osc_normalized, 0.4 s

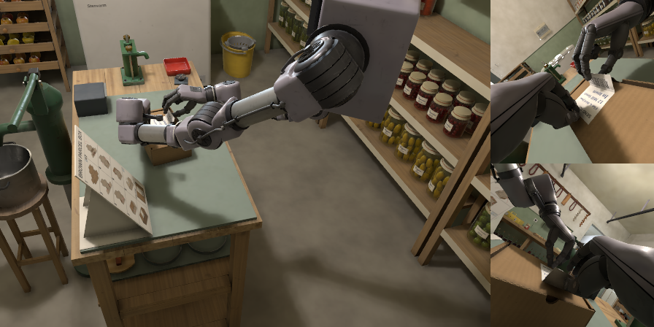R 577 -133 916, 61 37 -70, 61 35 71, 14, tips 16 34 123, 22 63 125, 5 63 125, -11 40 66, -27 38 59. L 632 -61 900, 11 -26 -96, -40 87 -28, 0, tips 15 -41 124, 21 -51 125, 5 -50 125, -11 -51 122, -29 -52 110. Base. Camera -22 905 1726, 22 -72 -66, -94 -34 6

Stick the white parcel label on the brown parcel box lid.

[0.004, 0.000, -0.001, 0.000, 0.000, 0.000, 0.42, -0.002, -0.020, 0.001, 0.000, 0.000, 0.000, 0.000, 0.000, 0.000, 0.000, 0.000, 0.000, 0.000, 0.000, 0.000, -0.007, 0.000, 0.006, 0.010, -0.003, -0.001, 1.00, 0.000, 0.002, -0.005, 0.000, 0.001, -0.003, 0.000, 0.005, -0.005, 0.000, 0.000, 0.000, 0.000, 0.000, 0.000, 0.000, 0.000, 0.000]
